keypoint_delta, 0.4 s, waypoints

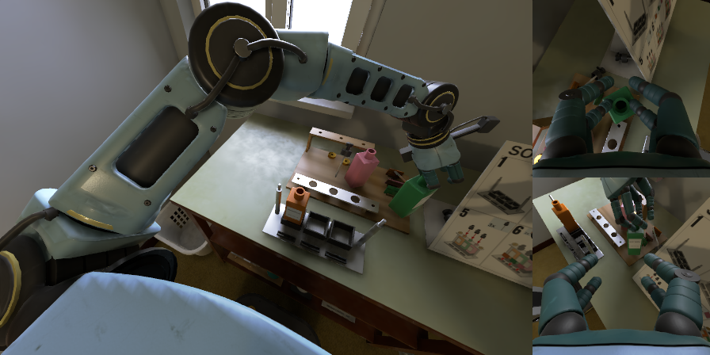R 423 257 100, -36 64 68, 89 0 46, 60, tips 19 -38 131, 19 38 131, -19 38 131, -19 -38 131. L 395 321 271, 64 76 -7, -11 0 -99, 18, tips 19 17 131, 19 -17 131, -19 -19 131, -19 19 132. Base. Camera 508, 0 77 64, 100 0 0

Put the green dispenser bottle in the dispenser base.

R499500501496499497504499502t500500500i500500500m500500500r500500500 L409485503472501451500501452t500501500i500500500m500503500r500497499 B500500500
